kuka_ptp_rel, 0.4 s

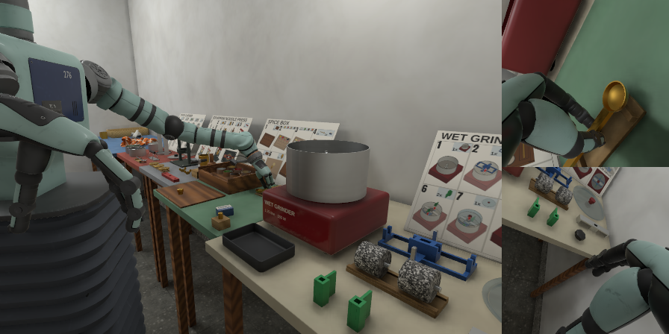R joints 30 140 -57 138 83 -13 46, 310 -428 261, 0 0 -100, 100 0 0, 81, tips 13 -10 103, 18 89 104, 3 90 105. L joints 44 40 -31 48 100 -59 -59, 608 336 20, 22 13 -97, -51 86 0, 0, tips 13 -31 105, 13 -49 105, 5 -37 61. Torso joints 301. Base. Camera 445 -671 364, 10 97 -24, 99 -10 -2

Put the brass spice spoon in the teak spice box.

R: PTP_REL {A1 0.01, A2 0.04, A3 -0.06, A4 0.02, A5 -0.01, A6 0.06, A7 -0.04}
L: PTP_REL {A1 -0.09, A2 3.91, A3 -0.42, A4 7.36, A5 -0.36, A6 -2.69, A7 7.32}
L: SET_thumb({thumb_x 0.0, thumb_y -2.3, thumb_z 0.5})
L: SET_index({index_x 0.0, index_y 3.3, index_z 0.3})
L: SET_middle({middle_x 0.0, middle_y -0.1, middle_z -1.3})
